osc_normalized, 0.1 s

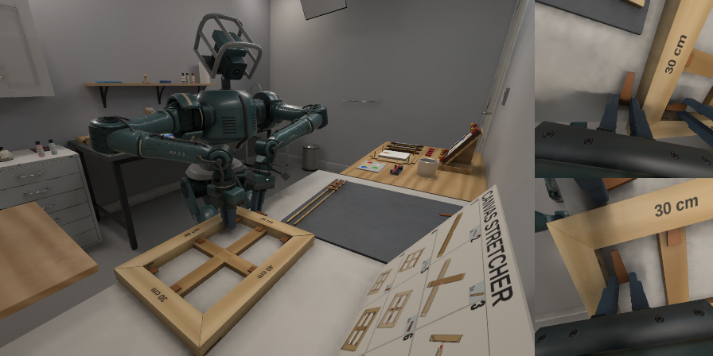R 417 -276 30, 0 6 -100, 99 16 1, 18. L 393 -150 25, 7 -28 -96, 18 -94 29, 18. Base. Camera 975 -636 422, -69 64 -35, 68 73 0

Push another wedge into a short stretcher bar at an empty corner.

[-0.011, 0.009, -0.004, -0.024, -0.001, -0.018, 1.00, -0.003, -0.003, -0.007, 0.000, 0.000, 0.000, 1.00, 0.000, 0.000, 0.000]
